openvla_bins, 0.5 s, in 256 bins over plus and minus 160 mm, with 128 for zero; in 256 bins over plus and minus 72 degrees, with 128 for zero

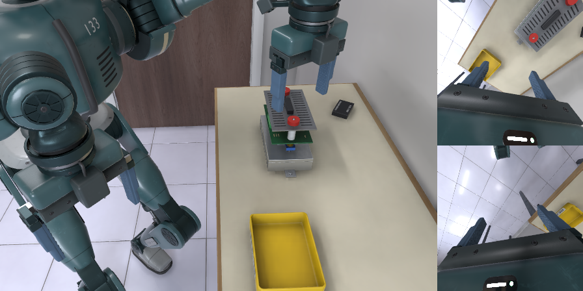R -167 103 463, 3 75 66, 67 -51 54, 110. L 139 -87 576, 3 75 66, 86 -35 36, 87. Base. Camera 1325, -3 -75 -66

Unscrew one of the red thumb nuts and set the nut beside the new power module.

128 128 128 128 128 128 255 130 122 153 131 195 186 83 128 128 128
